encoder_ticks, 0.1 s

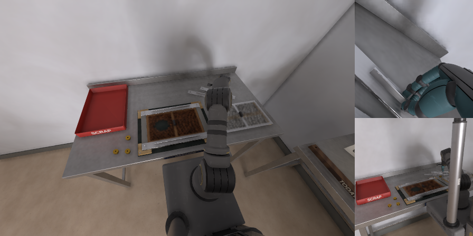R joints 13 55 -23 67 25 19 -4, 626 -296 20, 8 -6 -100, 80 -59 10, 2, tips 12 31 104, 21 46 106, 5 46 105. Torso joints 522. Base. Head -12 54. Camera 12 143 629, 57 -12 -81, -20 -98 0
2198,2672,1781,2813,2333,2269,2001,2,12,31,104,21,46,106,5,46,105,522,0,0,2048,1917,2667

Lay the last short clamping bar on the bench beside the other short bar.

2196,2638,1777,2823,2326,2292,1994,9,12,27,103,21,54,105,5,52,104,522,0,0,2048,1915,2667
